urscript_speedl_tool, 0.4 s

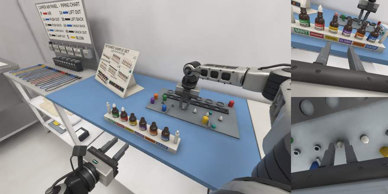R 208 391 505, 0 100 0, 88 0 -48, 24. L -92 377 264, 49 17 86, 87 0 -49, 41. Base. Camera 422, 0 55 84, 100 0 0

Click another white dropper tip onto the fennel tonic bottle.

speedl(in_tool([0.000, 0.000, -0.001, 0.00, 0.00, 0.00]), a=5) # right
rq_move(255) # right
speedl(in_tool([0.000, 0.000, 0.000, 0.00, 0.00, 0.00]), a=5) # left
rq_move(160) # left
set_base([0.000, 0.000, 0.000])
